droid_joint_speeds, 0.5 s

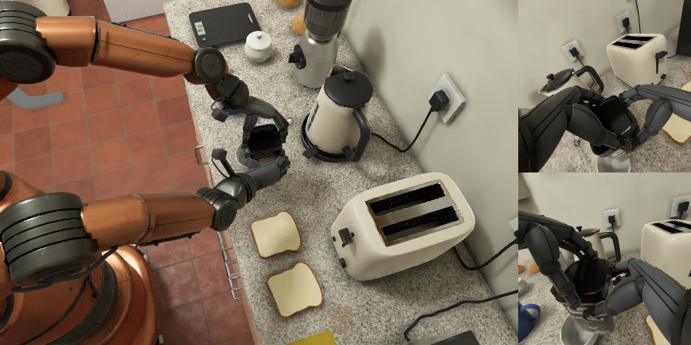R joints -12 56 -10 88 137 27 -93, 667 22 168, 23 82 -52, 96 -27 0, 66, tips 10 0 105, 18 79 106, 3 80 106, -11 76 103. L joints -21 54 -28 71 52 29 -32, 672 38 201, -2 -43 -90, -100 8 -1, 75, tips 13 8 104, 17 -80 105, 3 -80 105, -11 -81 103. Torso joints 222. Camera 505 -386 921, 16 43 -89, 95 -30 3

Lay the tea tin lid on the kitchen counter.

[0.00, 0.02, 0.00, 0.00, 0.01, 0.01, 0.00, 0.36, 0.003, 0.000, -0.001, 0.000, 0.000, 0.000, 0.000, 0.000, 0.000, 0.000, 0.000, 0.000, 0.00, -0.07, 0.04, 0.08, 0.08, -0.09, -0.13, 0.26, 0.000, -0.001, -0.003, 0.000, 0.000, 0.000, -0.001, -0.002, 0.000, -0.001, -0.002, -0.001, 0.001]
